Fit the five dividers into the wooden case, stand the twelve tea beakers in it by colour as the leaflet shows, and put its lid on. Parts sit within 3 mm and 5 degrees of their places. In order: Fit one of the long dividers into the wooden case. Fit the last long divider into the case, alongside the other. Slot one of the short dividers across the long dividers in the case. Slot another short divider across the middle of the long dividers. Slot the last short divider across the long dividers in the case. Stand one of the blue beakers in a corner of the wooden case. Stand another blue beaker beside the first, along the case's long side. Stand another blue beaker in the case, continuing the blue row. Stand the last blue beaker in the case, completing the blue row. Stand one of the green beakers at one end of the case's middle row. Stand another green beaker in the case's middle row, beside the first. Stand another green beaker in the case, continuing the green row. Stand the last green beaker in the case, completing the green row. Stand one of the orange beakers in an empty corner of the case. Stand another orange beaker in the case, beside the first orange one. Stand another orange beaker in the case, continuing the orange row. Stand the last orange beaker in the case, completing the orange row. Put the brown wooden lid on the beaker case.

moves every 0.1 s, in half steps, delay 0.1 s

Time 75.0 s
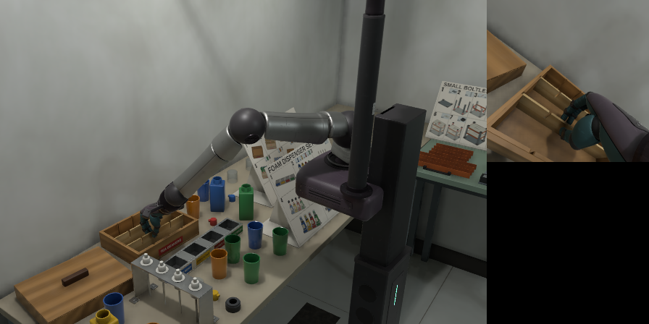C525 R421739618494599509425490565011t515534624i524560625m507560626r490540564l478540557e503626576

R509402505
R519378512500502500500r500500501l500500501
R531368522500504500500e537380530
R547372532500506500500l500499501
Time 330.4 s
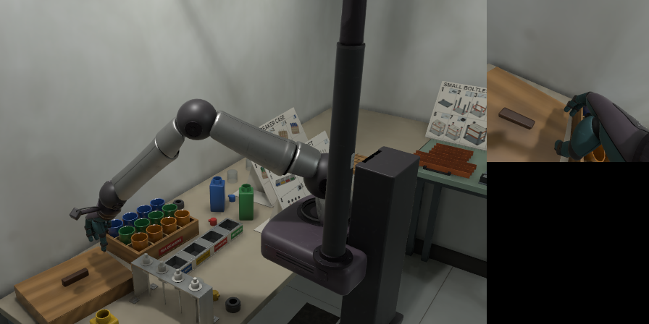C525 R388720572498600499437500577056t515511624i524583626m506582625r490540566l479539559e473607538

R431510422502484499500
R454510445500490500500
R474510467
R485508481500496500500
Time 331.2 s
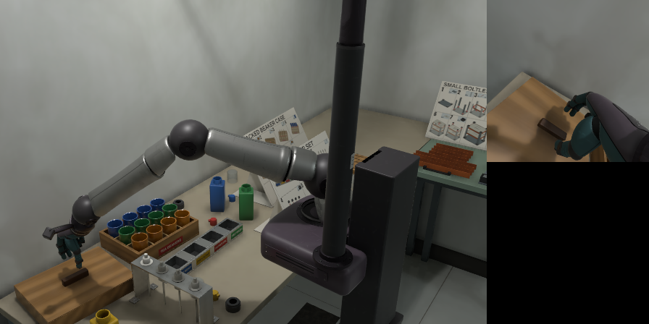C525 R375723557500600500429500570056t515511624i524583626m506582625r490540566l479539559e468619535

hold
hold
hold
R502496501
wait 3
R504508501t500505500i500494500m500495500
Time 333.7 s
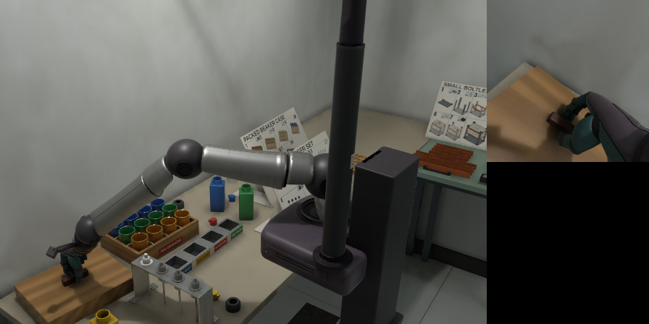C525 R374738558500600500430500571028t515526624i523568625m506569625r490541566l479539560e466631534

Rt500504500i500495500m500496500
Rt500504500i500495500m500496500
Rt500504500i500495500m500496500
Rt500499500i500495500m500496500
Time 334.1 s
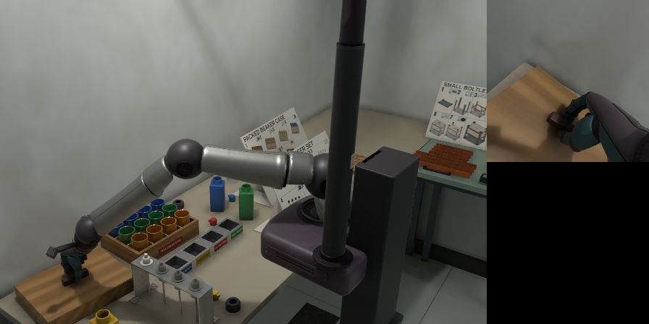C525 R374738558500600500430500571018t515530625i523562626m506564625r490541566l479539560e466631534

Ri500494500m500496500
Ri500500499m500496500
Ri500501499m500496500
Rm500495500
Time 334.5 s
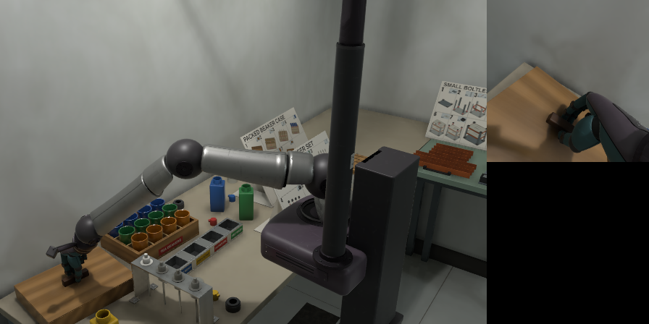C525 R374738558499600500430500571017t515528625i524560625m506560625r490541566l479539560e466631534

Rt500506499i500496500m500499499r500500499l500500499
Rt501514496i499492498m500496497r500500497l500500498
Rt502521494i498489497m500493496l501500497
Rt502521493m499491496r500500497
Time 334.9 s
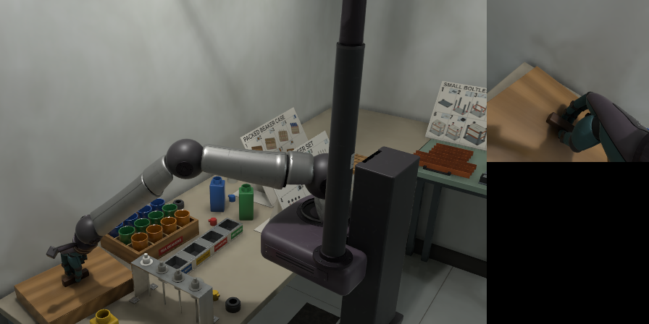C525 R374738558500600500430500571014t515530624i524558625m506559625r490541564l479540558e466631534

Ri498490496m499491496r500500497l501500497
Rr500500497
Rr500500497l500500498
Rr500500497l500500498
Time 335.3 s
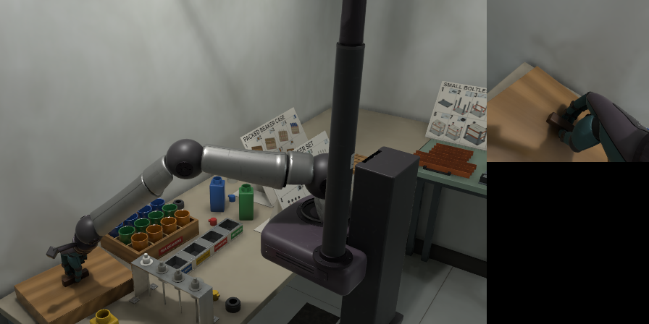C525 R374738558500600500430500571013t515530624i523558625m506558625r490540561l479540555e466631534

hold
Rr500501497l500501498
hold
hold
R504494499r499501499l500501499
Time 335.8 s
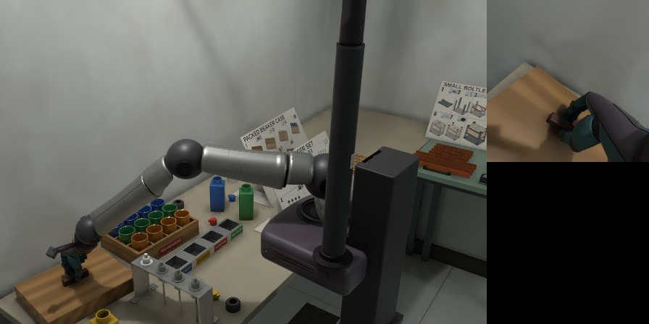C525 R374738558500600500430500571013t515531624i523558625m506558625r491541557l479541552e466631534

R504478499
R502456501
R500416500r500501499
R502384501
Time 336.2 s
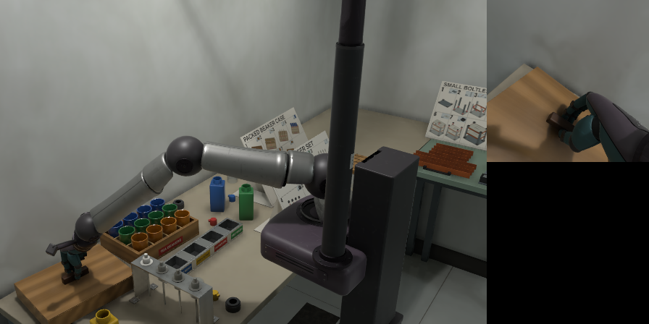C525 R374734558499600500430500571013t515531624i523558625m506558625r490542556l478541552e466629534

R504362499e525406520
R504356499e530408519
R504356501
R506360502
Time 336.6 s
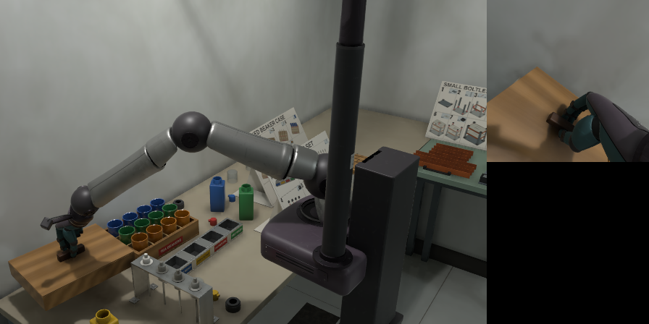C525 R374713558499600500430499571013t515531624i523558625m506558625r490543556l478541551e470614536

R510376503
R515398504
R520428510
R525452514
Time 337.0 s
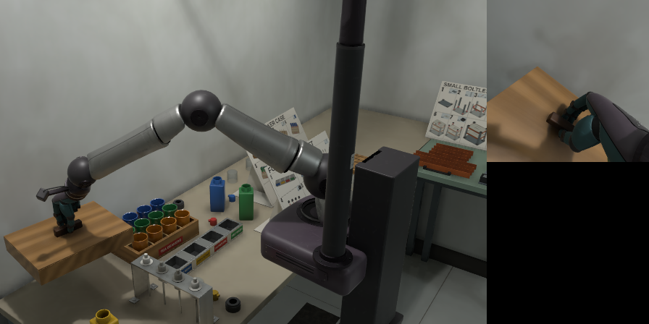C525 R375693558499600500430499571013t515531624i523558625m506558625r490543556l478541551e476601537

R542474521
R559484532500498500500
R584490547
R602494563501496498500
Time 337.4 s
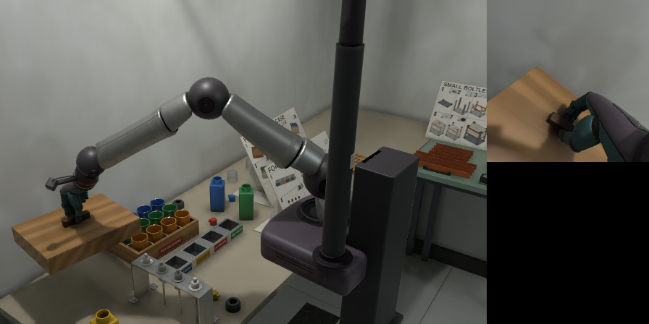C525 R382689562499600500429500571013t515531624i523558625m506558625r490543556l478541551e480594538

R613496577501496498500
R612496587500496500500e555444539
R606496595498496499500
R595496603498494499500
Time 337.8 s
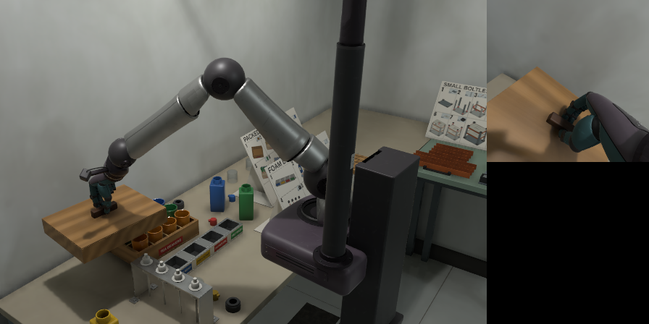C525 R400688575500600500428499569013t515531624i523558625m506558625r490543556l478541551e489583542

R582498613
R567498620500494500500
R552502628
R541508631500494500500
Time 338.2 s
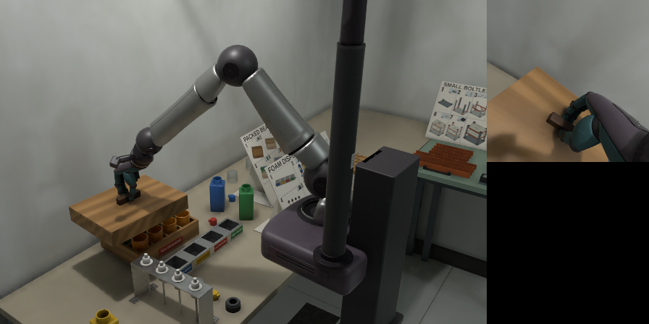C525 R413689594500600500426500567013t515531624i523558625m506558625r490543556l478541551e497578553

R530520634
R523536630500496500500
R515554613
R510570593
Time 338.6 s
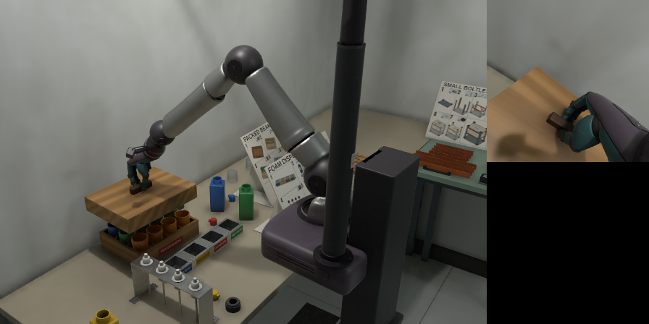C525 R417693616501600500424501565013t515531624i523558625m506558625r490543556l478541551e501582569

R506576564
R507576542
R504562522
R504546509
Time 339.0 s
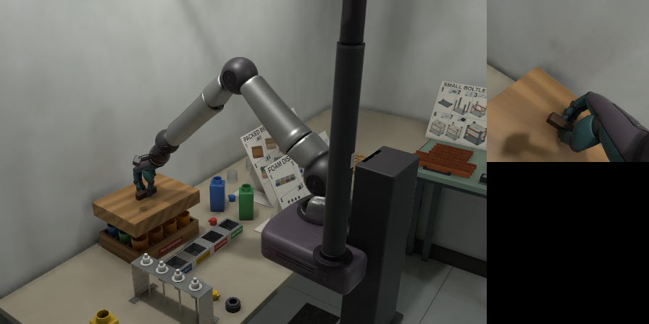C525 R418706627501600499424501565013t515531624i523558625m506558625r490543556l478541551e498592580

R501526502
R504510501t501519494i498489496
hold
hold
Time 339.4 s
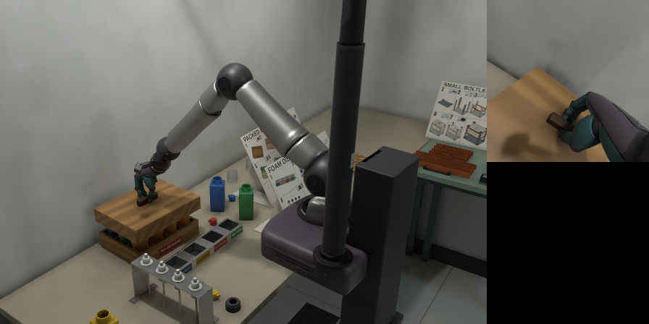C525 R418711628500600500424500565013t515531624i523558625m506558625r490543556l478541551e495596581

Rl501499501
hold
hold
Rl501499501
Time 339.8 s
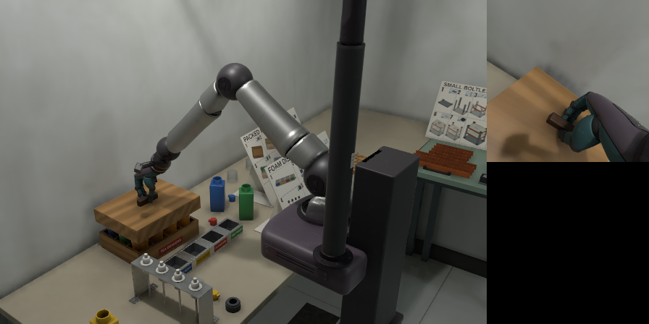C525 R418711628500600500424500565013t515530624i523558625m506558625r490543556l479541552e495596581

hold
Rl501499502
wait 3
R502498499
R502504501
R502508501501500502500
R502510501
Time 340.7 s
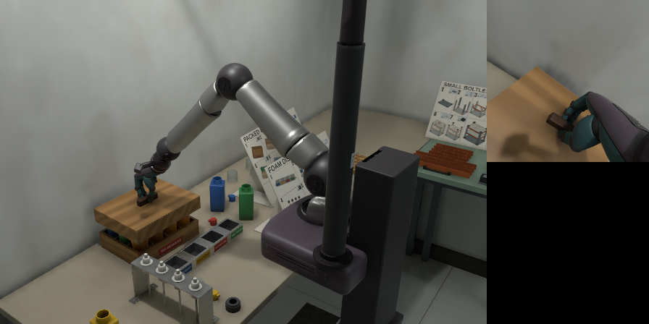C525 R418711628500600500424500565013t515530624i523558625m506558625r490543556l479539554e495597580

R502510499
R502512499499502502500
R502512501
R502512501
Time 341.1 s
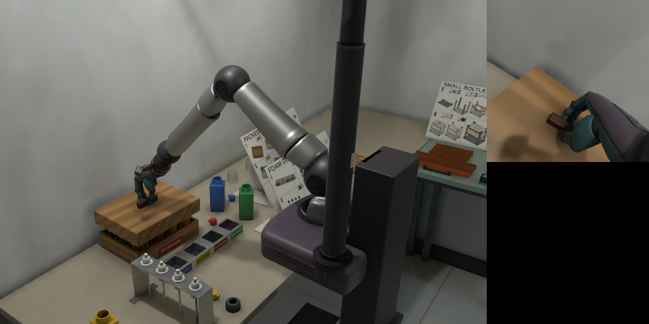C525 R418714628499600500424499565013t515530624i523558625m506558625r490543556l479539554e493598579

R502512501
R502512499
R502512499
R502510499
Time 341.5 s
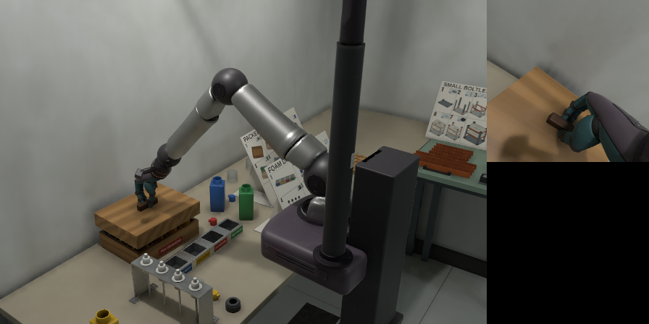C525 R418716628499600500424499565013t515530624i523558625m506558625r490543556l479539554e492600579

R504512499
R504512501
R504512499
R502510501
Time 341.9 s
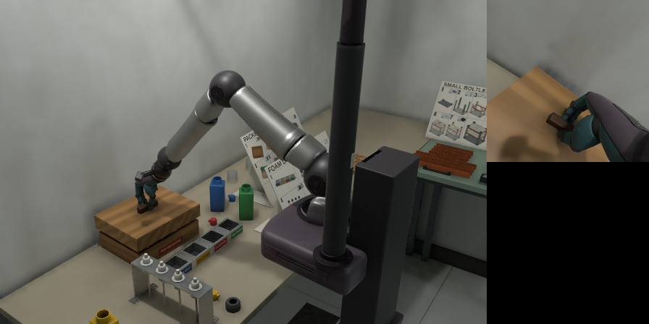C525 R418719628499600500424499565013t515530624i523558625m506558625r490543556l479539554e490601579

R502510499
R502512499
R502512499
R502512499
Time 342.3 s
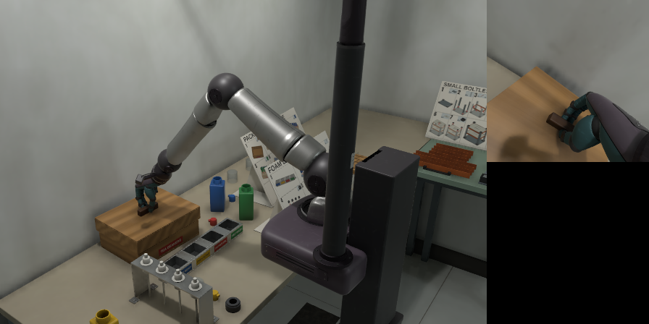C525 R418721628499600500424499565013t515530624i523558625m506558625r490543556l479539554e489603579

R502510501
R504510501
R504510501
R504510499
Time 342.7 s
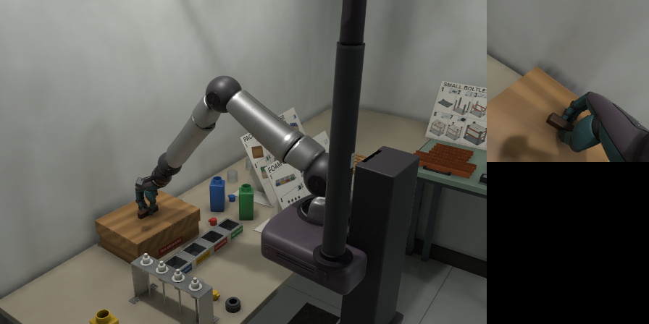C525 R418724628499600500424499565013t515530624i523558625m506558625r490543556l479539554e488605578

R502510499
hold
hold
R502502501t501517495i498491497m500492497l500499500
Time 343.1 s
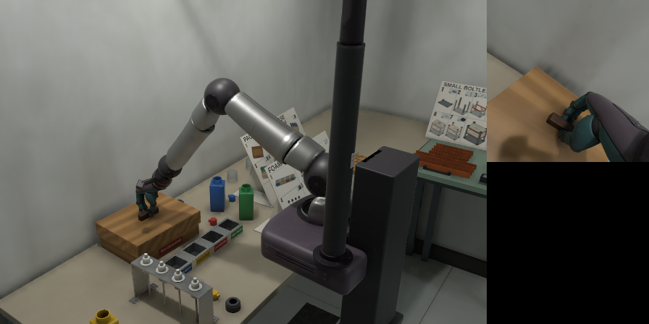C525 R418725628499600500424499565013t514530624i523558625m506558625r490543556l479539554e487606578

Rt501508498i499496499m500496499
Rt500499500i500501500m500501500l500501500
Rt500498500i500503500m500503500l500501500
Rt500496500i500505500m500505500
Rt501489500i500515500m500514500r500499502l501500502
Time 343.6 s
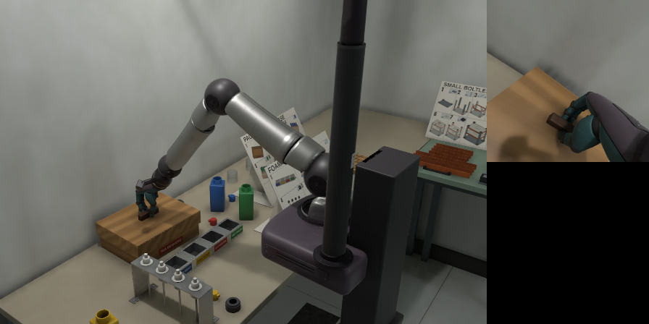C525 R418726628499600500424499565017t514528625i523559625m506560625r490543556l478540553e487606578

Rt501481499i501518500m500518500r500498506l501499503
Rt501482499r500500505
Rt500487499r500499503l500500502
Rt500501500i500502500r500500502l500500502
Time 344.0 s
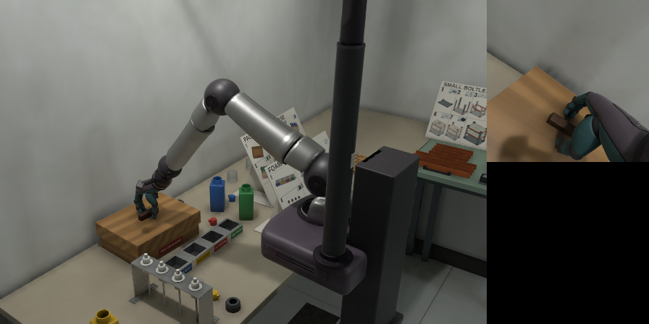C525 R418726628499600500424499565051t515511624i524577625m506577625r490541561l479539556e487606578

Rt500506501r500500502
Rr500500502l500500502
Rr500500502
Rt500502500r500500502
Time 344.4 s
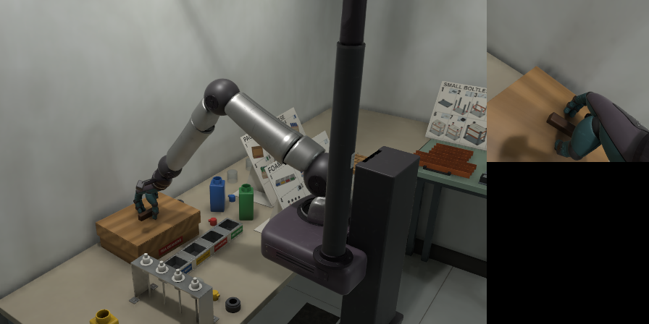C525 R418726628499600500424499565052t515512624i524579625m506579625r490541563l478539558e487606578

Rt500502500
R502488499r500499501
R502472499t500502500r500499501
R504440499t500501500
R507412498
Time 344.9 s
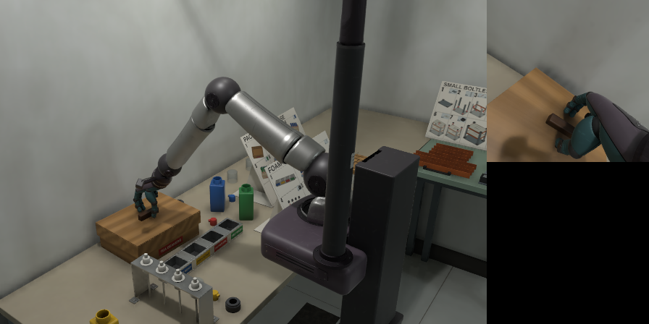C525 R418723628499600500424499565049t515515625i524579625m506579625r490540566l478539559e487605578

R512390495t500499500e563430514
R518384489
R528386481
R539394472
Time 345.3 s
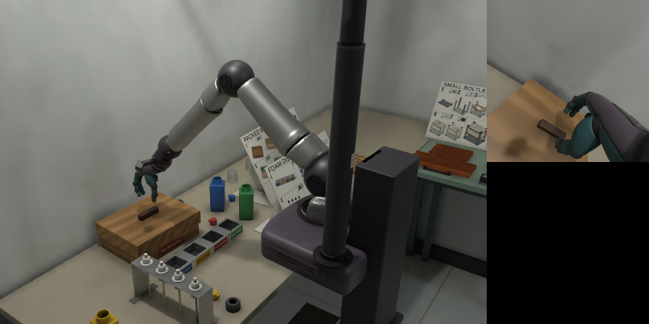C525 R419706627498600500424499565050t515514624i524579625m506579625r490540566l478539559e496594579

R555410462
R567428455
R571450450
R568468451
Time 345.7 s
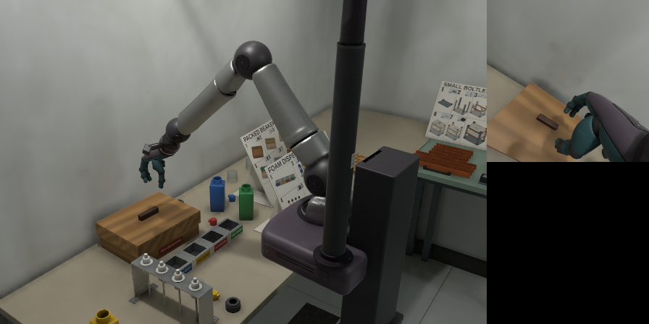C525 R428691621498600500424499565050t515514624i524579625m506579625r490540566l478539559e507580574

R558482459
R544492469
R528496481
hold
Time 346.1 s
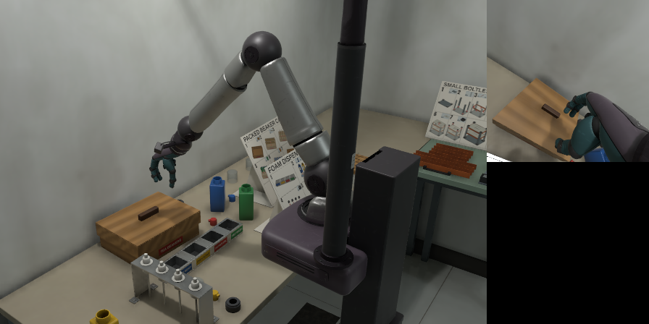C525 R437688614498600500424499565050t515514624i524579625m506579625r490540566l478539559e512573566

hold
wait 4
R502500499
hold
hold
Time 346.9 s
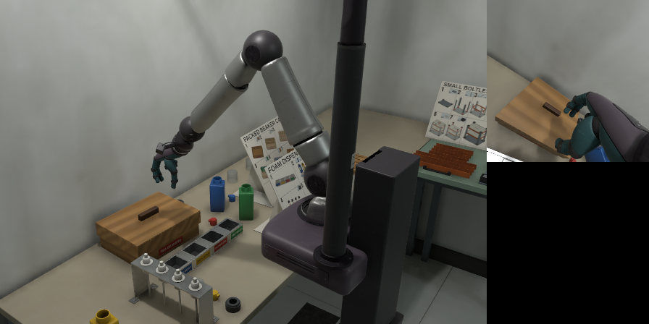C525 R438688613499600500424499565050t515514624i524579625m506579625r490540566l478539559e513572565

hold
hold
hold
hold
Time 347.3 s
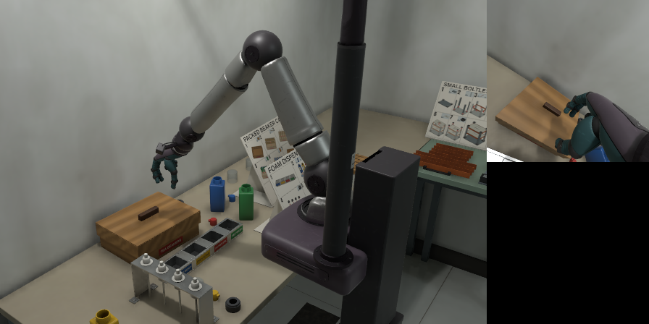C525 R438688613499600500424499565050t515514624i524579625m506579625r490540566l478539559e512572565

hold
hold
hold
hold
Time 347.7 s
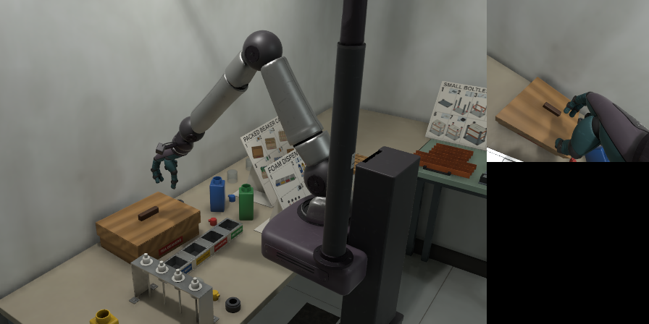C525 R438688613499600500424499565050t515514624i524579625m506579625r490540566l478539559e512572565

done
